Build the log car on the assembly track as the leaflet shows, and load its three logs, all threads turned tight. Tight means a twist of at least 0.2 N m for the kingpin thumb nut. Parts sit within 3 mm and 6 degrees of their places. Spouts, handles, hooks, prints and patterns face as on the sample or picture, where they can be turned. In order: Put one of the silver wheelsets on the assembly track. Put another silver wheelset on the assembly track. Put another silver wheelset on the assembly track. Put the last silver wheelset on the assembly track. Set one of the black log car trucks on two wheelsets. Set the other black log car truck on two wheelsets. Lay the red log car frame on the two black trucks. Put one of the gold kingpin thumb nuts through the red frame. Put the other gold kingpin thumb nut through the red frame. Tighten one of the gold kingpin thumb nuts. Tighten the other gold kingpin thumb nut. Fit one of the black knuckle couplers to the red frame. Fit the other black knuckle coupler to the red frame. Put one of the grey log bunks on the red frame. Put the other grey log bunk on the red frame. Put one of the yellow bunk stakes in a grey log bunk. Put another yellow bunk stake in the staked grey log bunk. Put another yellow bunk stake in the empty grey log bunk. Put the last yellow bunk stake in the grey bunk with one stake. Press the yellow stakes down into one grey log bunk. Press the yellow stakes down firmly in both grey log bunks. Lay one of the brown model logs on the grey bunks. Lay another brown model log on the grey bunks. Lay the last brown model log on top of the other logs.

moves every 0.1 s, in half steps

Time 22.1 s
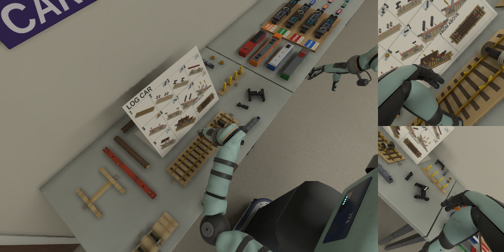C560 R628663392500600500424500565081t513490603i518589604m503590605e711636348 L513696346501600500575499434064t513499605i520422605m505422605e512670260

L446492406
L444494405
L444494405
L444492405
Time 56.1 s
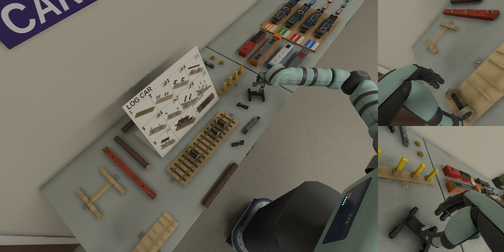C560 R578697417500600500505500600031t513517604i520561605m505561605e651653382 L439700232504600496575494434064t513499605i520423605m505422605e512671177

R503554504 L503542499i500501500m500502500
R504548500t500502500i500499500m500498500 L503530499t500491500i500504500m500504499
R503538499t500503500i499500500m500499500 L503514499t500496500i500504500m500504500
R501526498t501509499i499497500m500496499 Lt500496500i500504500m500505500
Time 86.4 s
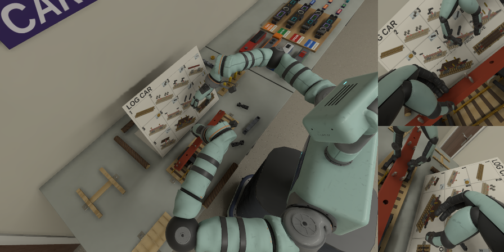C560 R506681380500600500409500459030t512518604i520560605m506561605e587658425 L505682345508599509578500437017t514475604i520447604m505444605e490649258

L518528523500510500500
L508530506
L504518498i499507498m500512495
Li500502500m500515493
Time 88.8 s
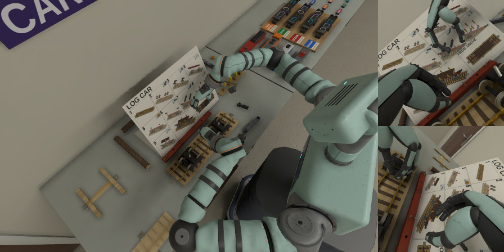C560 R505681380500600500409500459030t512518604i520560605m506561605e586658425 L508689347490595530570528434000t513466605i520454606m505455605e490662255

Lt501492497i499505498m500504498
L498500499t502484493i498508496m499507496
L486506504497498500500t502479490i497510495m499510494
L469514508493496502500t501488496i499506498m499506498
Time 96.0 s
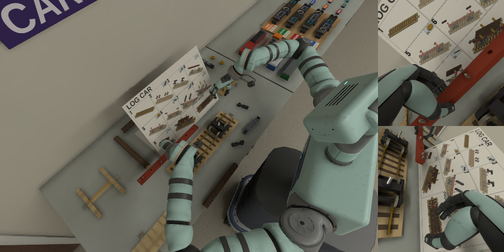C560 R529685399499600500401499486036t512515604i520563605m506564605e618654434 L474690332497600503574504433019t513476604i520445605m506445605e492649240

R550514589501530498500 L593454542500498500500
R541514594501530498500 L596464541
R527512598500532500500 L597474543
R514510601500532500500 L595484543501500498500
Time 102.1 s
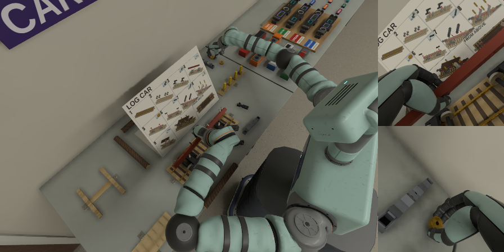C560 R526711489500600500425500566017t513525604i520555605m505554605e604666431 L504686344499599512579508439000t514464602i520452604m505456603e490643256

L454492456
L444496448
L440498441502500501500
L435498438
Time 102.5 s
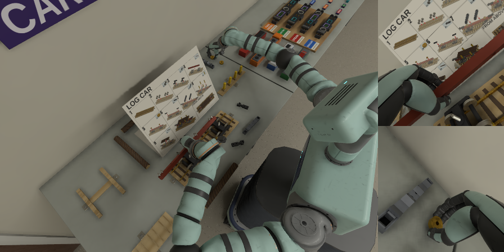C560 R526711489500600500425500566017t513525604i520555605m505554605e604666431 L492686333498599513578509439000t514464602i520452604m505456603e492645240

L432498438
L431498436500498503500
L431498437
L432500438502500501500t502494498i498506498
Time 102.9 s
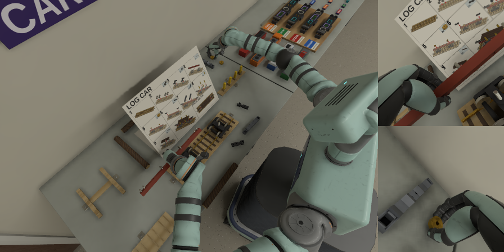C560 R526711489500600500425500566017t513525604i520555605m505554605e604666431 L474686318497599513579510439000t514464602i520452604m505456603e497645224

L433500436502500501500
L432498435t503494498
L432500438500500503500
L434504439
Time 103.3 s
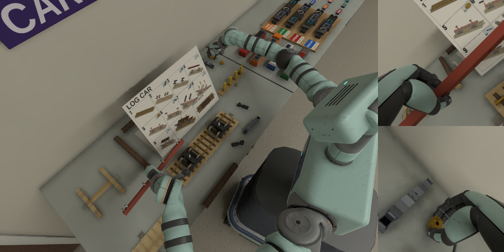C560 R525711489500600500425500566017t513525604i520555605m505554605e604666431 L461687306496599514578511439000t515465602i519452604m505457603e503644214

L437508442503500505500
Rt500512497i499493498 L444512445506498508500e515498479
L447518448509498511500
L450524450511500512500
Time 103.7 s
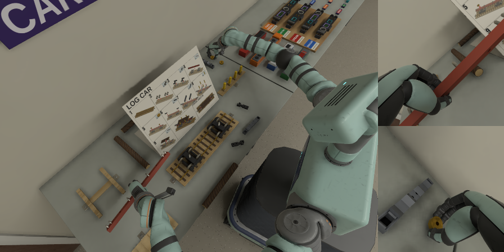C560 R525711489500600500425500566017t512524604i520555605m505554605e604667431 L445691293490598519578520440000t515465602i519452604m505457603e507644209

L455530454510500513500
L462536458510500513500t501494498m500501500
L470538467509500511500
L480540478506500508500
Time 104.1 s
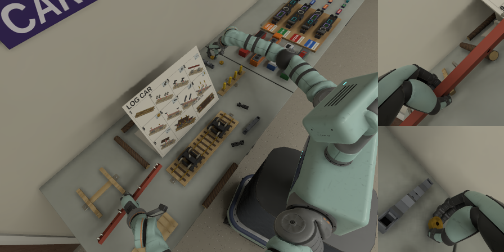C560 R525711489500600500425500566017t512524604i520554605m505554605e604667431 L437698286483595526576529442000t515465602i519452604m505457603e509647206

L489540485
L496536492502500504500t501493498
L500526497
hold
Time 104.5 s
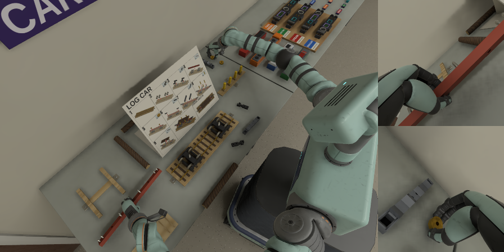C560 R525711489500600500425500566017t512524604i520554605m505554605e604667431 L435707284480594528575533442000t515465603i519452604m505457603e509651206

L503498500
hold
hold
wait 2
Rt502512496i498493498
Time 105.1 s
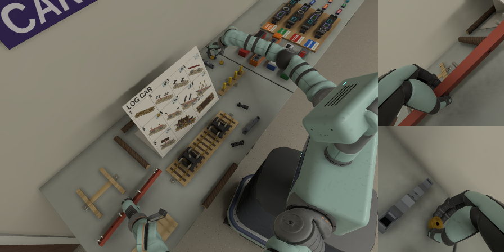C560 R525711489500600500425500566017t512524604i520554605m505554605e604667431 L435707284480594527575532442000t515464603i519452604m505457603e509651206

hold
hold
L506504500
L506512500
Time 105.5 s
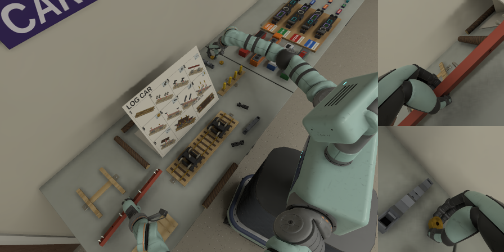C560 R525711489500600500425500566017t513524604i519555605m505553605e604667431 L436708284480594527575532442000t515464603i519452604m505457603e509651206

L503516500
L503514500t500495498i500504499
Lt500498500i500502500
L504498498t500501500i500499500m500499500
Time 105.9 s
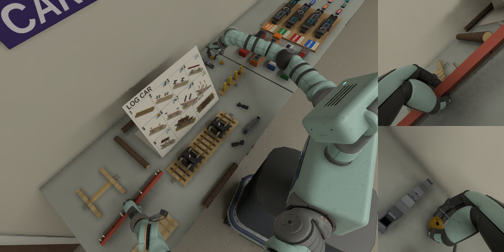C560 R525711489500600500425500566017t513524604i519555605m505553605e604667431 L436711284480594528575533442000t514465603i519451605m505457603e508654206

Lt500501500m500498500
L505494497t500502499i500498499m500498500
L505494497t501502500i500498500m500497500
L505494497t500507500i500494500m500492500
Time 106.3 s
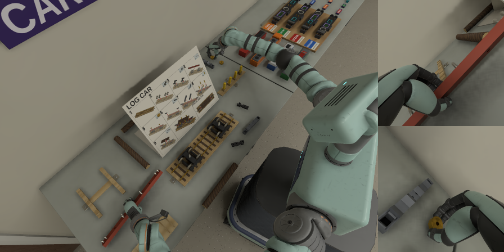C560 R525711489500600500425500566017t513524604i519555605m505553605e604667431 L436711283480594527575533442004t514468603i519449604m505454603e509653206

Lt499516501i500488501m500485502
L504494498t499524501i500483501m500480502
L504494498495500496500t499529499i501481501m500476501
L504498498491500492500t499527498i501488500m500485500
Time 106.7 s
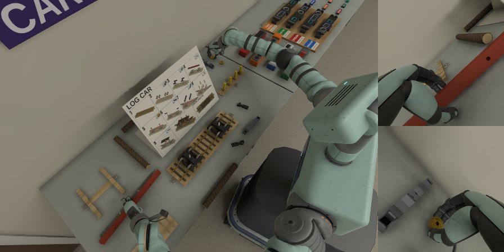C560 R526711489500600500425500566017t513524604i519555605m505553605e604667431 L437710283482595525575530441046t513488604i520430606m505430605e509652206

L504502498489500491500t499524497i501495500m500493500
L504504498488500493500t501519497
L503504497490500494500t501514498
L503504497490500494500t500509499
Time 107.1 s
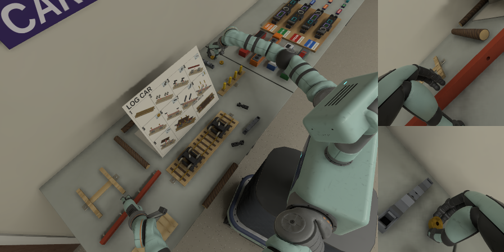C560 R525712489500600500425500566017t513524604i519555605m505553605e604667431 L437710283487598517577521439066t514506602i520428605m505427605e507651207

L505504497488500493500t499502500
L504502498488500493500t499499500
L504502498491500492500t499496500
L504500498491500492500t499493501
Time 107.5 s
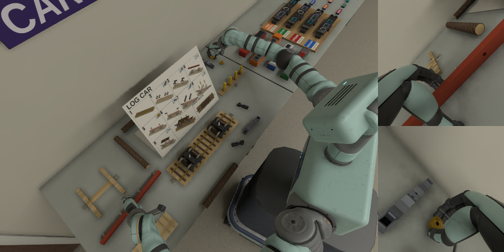C560 R525711489500600500425500566017t513524604i519555605m505553605e604667431 L438711282494599509578511438065t513505602i520428605m505427605e506651209

L504500498488500493500t499491502
L503498500490500494500t500491502
L503498500493500496500t500493501
hold
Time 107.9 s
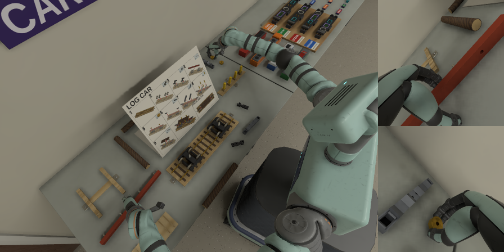C560 R525711489500600500425500566017t513524604i519555605m505553605e604667431 L438711282498600502578503437056t513495604i520428605m505427605e504651211

L501496498
hold
Li500499500
L503492497502498501500t500501500
L502488494502494501500
L502486494500494500500
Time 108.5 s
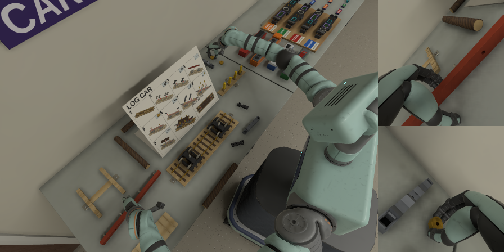C560 R525711489500600500425500566017t513524604i519555605m505553605e604667431 L438711282497600502579504438055t513494604i520427605m505427605e505650211

L504484495500494500500
Rt500512497 L508486494
L511488493
L511490493
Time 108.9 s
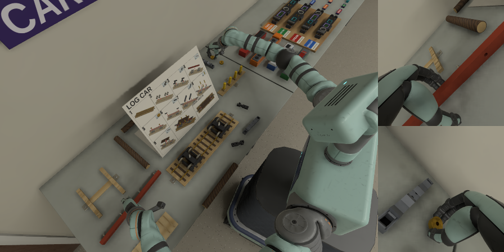C560 R525711489500600500425500566017t512524604i519554605m505553605e604667431 L439708280497600502581504441055t512495604i520427605m505427605e506648210

L511492493
L509492492
L511492493
L512494492
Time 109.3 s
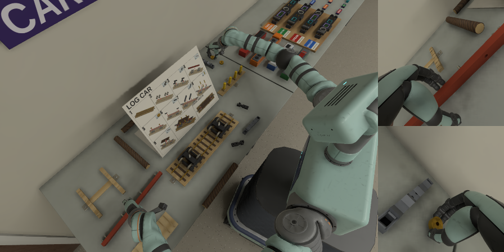C560 R525711489500600500425500566017t512524604i519554605m505553605e604667431 L441707279497600502581504441055t512495604i520427605m505427605e507647208

L512496492
L512496492
L508496494
L497492500
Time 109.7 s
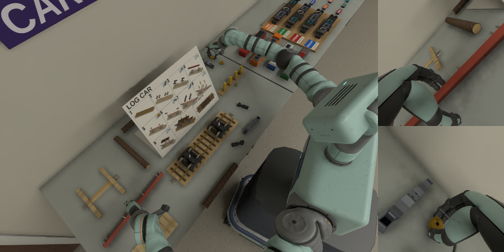C560 R525711489500600500425500566017t512524604i519554605m505553605e604667431 L443706278497600502581504441055t512495604i520427605m505427605e509646207

L488488508t500496500i500502500m501503500
L483488514t500493500i500505500m501505500
L482490516m500505500
L488494508t500495500i500505500m500505500
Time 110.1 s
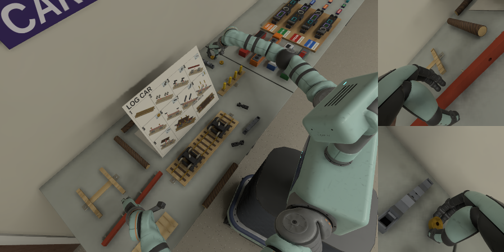C560 R525711489500600500425500566017t512524604i519554605m505553605e604667431 L440705280497600502581504441048t513491604i520430605m506430605e506647210

L497496503t500498500i500501500m500501500
Lt500494500i499503500m500503500
Lt500499500i500501500m500501500
L503496497t500495500i500504500m500504500
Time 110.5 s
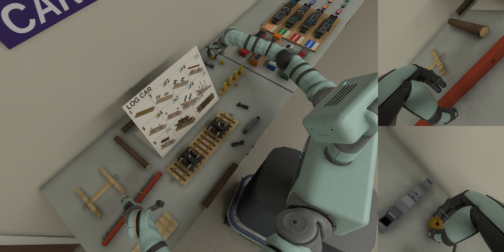C560 R525711489500600500425500566017t512524604i519554605m505553605e604667431 L439705281497600502581504441039t513485604i520433605m505434605e506647210

L509496492497500497500t500502500i500501500m500501500
Rt502512497 L517496489495500496500
L522498487497500497500m500499500
L520500488
